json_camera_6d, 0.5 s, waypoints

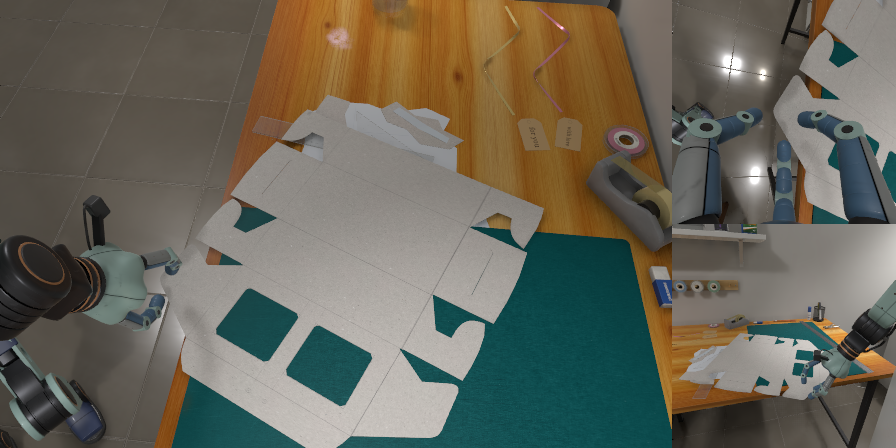R -245 77 775, 21 7 98, 90 38 -22, 43, tips 0 -36 147, 23 13 147, -23 13 147. Camera 720, 0 -58 -82
{"arm": {"position": [-0.245, 0.077, 0.775], "rotation": [0.383, -0.924, -0.013, 0.900, 0.376, -0.219], "gripper": 0.043, "thumb": [0.000, -0.036, 0.147], "index": [0.023, 0.013, 0.147], "middle": [-0.023, 0.013, 0.147]}}

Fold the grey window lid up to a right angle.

{"arm": {"position": [-0.250, 0.082, 0.797], "rotation": [0.639, -0.651, -0.411, 0.698, 0.715, -0.048], "gripper": 0.025, "thumb": [0.000, -0.021, 0.145], "index": [0.014, 0.008, 0.144], "middle": [-0.015, 0.009, 0.144]}}
